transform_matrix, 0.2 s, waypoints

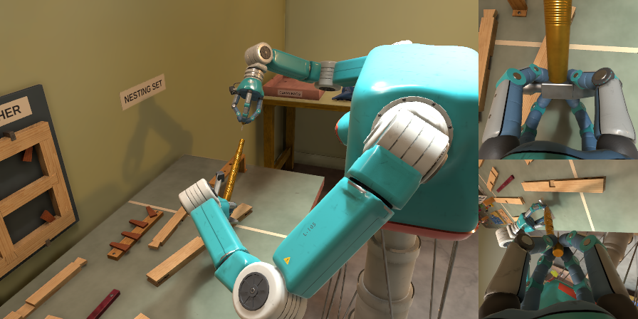R 460 -151 1073, 1 64 -77, -95 -23 -21, 5, tips 0 -10 122, 10 0 123, 0 8 122, -8 0 123. L 440 97 881, 10 -68 -73, -70 -57 43, 28, tips 0 21 122, 21 0 121, 0 -21 121, -21 0 121. Base. Camera 70 853 1482, 34 -83 -45, -93 -36 -4
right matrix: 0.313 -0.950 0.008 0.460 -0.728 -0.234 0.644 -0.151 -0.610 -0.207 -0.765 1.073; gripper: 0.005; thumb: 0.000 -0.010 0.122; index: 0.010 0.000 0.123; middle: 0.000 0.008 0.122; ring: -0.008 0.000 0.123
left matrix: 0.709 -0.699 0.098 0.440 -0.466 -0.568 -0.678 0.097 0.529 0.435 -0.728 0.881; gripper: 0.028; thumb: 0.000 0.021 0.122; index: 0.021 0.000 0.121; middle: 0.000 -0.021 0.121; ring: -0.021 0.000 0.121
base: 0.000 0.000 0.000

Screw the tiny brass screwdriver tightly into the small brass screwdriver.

right matrix: 0.482 -0.876 0.000 0.445 -0.601 -0.330 0.727 -0.139 -0.637 -0.351 -0.686 1.091; gripper: 0.000; thumb: 0.000 0.007 0.110; index: -0.018 0.000 0.101; middle: 0.000 -0.018 0.100; ring: 0.020 0.000 0.099
left matrix: 0.708 -0.699 0.099 0.440 -0.460 -0.563 -0.687 0.097 0.535 0.441 -0.720 0.883; gripper: 0.013; thumb: 0.002 -0.007 0.104; index: -0.018 0.008 0.088; middle: 0.010 0.009 0.101; ring: 0.010 0.010 0.100
